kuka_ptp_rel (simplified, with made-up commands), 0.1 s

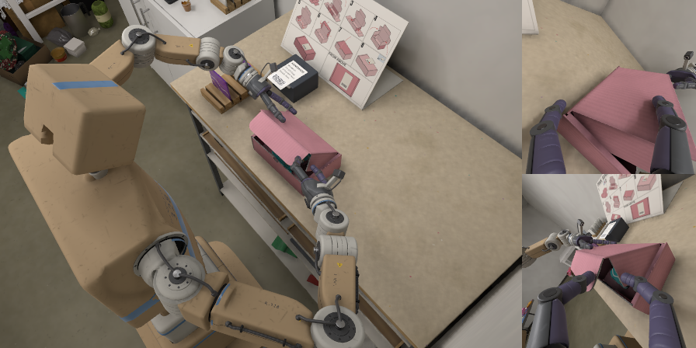R joints 86 62 -105 114 -3 9 -147, 458 -134 999, 41 86 -31, 51 -50 -70, 38, tips 0 -29 145, 0 25 145. L joints 89 29 -111 68 -5 37 -146, 550 62 957, 17 -89 -42, -62 -43 65, 126, tips 0 74 146, 0 -73 146. Torso joints 472. Base. Camera 60 -624 1968, 25 48 -84, 79 -60 -11

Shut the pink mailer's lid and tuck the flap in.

R: PTP_REL {A1 3.07, A2 0.02, A3 0.50, A4 2.21, A5 -4.54, A6 -2.99, A7 3.01}
R: GRIP(10.5)
R: SET_thumb({thumb_x 0.0, thumb_y -1.3, thumb_z 0.6})
R: SET_index({index_x 0.0, index_y 1.6, index_z 0.7})
L: GRIP(125.8)
